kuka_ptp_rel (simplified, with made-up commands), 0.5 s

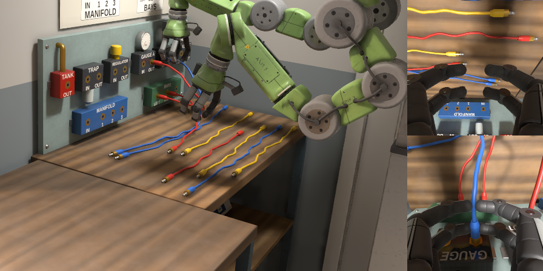R joints -4 60 28 18 49 -134 -35, 699 -159 179, 0 0 -100, 3 100 0, 3, tips 19 -11 129, 18 8 129, -18 12 129, -18 -13 129. L joints 1 -44 83 92 59 -147 -32, 431 201 139, 31 0 -95, 0 100 0, 23, tips 19 19 131, 18 -19 131, -18 -20 131, -18 20 131. Torso joints 700. Base. Camera -218 1524 589, 40 -86 -32, -89 -45 9

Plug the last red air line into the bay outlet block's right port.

R: PTP_REL {A1 0.00, A2 -1.35, A3 3.62, A4 -0.96, A5 1.47, A6 -2.15, A7 1.47}
R: GRIP(23.2)
R: SET_thumb({thumb_x 0.0, thumb_y -5.2, thumb_z 1.7})
R: SET_index({index_x 0.0, index_y 7.9, index_z 2.4})
R: SET_middle({middle_x 0.0, middle_y 7.2, middle_z 2.4})
R: SET_ring({ring_x 0.0, ring_y -6.3, ring_z 2.5})
L: PTP_REL {A1 0.01, A2 -0.40, A3 0.02, A4 0.48, A5 -0.01, A6 0.02, A7 -0.02}
L: GRIP(22.9)
